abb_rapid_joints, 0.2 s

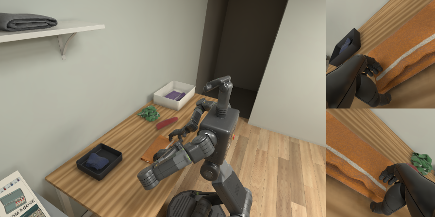R joints 62 44 -102 138 10 -89 97, 322 -115 38, 7 1 -100, 100 6 7, 59, tips 15 10 124, 21 84 125, 4 84 125, -13 85 121, -28 87 110. L joints 54 44 -96 141 8 -99 98, 302 125 37, 5 0 -100, -100 -6 -5, 60, tips 15 -10 124, 21 -84 125, 4 -84 125, -13 -85 122, -28 -87 110. Torso joints 309. Base. Camera -153 1007 1052, 41 -76 -50, -87 -50 5
T_ROB_R: MoveAbsJ [62.0,44.3,-102.3,138.5,10.1,-89.4,96.6], vmax, fine, tool0;
T_ROB_R: g_MoveTo 59.0;
T_ROB_R: Set_thumb [14.5,10.1,124.4];
T_ROB_R: Set_index [20.6,84.2,125.0];
T_ROB_R: Set_middle [3.8,84.1,125.3];
T_ROB_R: Set_ring [-12.6,84.8,121.4];
T_ROB_R: Set_little [-27.9,87.0,109.6];
T_ROB_L: MoveAbsJ [53.6,43.6,-96.0,140.8,8.2,-98.7,98.0], vmax, fine, tool0;
T_ROB_L: g_MoveTo 59.5;
T_ROB_L: Set_thumb [14.8,-9.6,124.2];
T_ROB_L: Set_index [20.9,-84.0,125.4];
T_ROB_L: Set_middle [4.1,-84.2,125.4];
T_ROB_L: Set_ring [-12.9,-84.9,121.9];
T_ROB_L: Set_little [-27.9,-87.1,109.6];
Set_torso [308.6];
Set_base [0.0,0.0,0.0];

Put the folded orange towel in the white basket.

T_ROB_R: MoveAbsJ [60.8,43.9,-103.1,137.2,7.9,-88.9,96.8], vmax, fine, tool0;
T_ROB_R: g_MoveTo 59.3;
T_ROB_R: Set_thumb [14.6,10.6,124.4];
T_ROB_R: Set_index [20.6,84.4,125.0];
T_ROB_R: Set_middle [3.8,83.5,125.3];
T_ROB_R: Set_ring [-12.6,85.0,121.4];
T_ROB_R: Set_little [-27.8,87.0,109.6];
T_ROB_L: MoveAbsJ [52.3,43.6,-97.3,139.6,5.0,-97.6,98.6], vmax, fine, tool0;
T_ROB_L: g_MoveTo 60.0;
T_ROB_L: Set_thumb [14.6,-9.3,124.2];
T_ROB_L: Set_index [20.9,-84.2,125.4];
T_ROB_L: Set_middle [4.1,-84.4,125.5];
T_ROB_L: Set_ring [-12.8,-85.1,121.9];
T_ROB_L: Set_little [-27.8,-87.0,109.6];
Set_base [0.0,0.1,0.0];
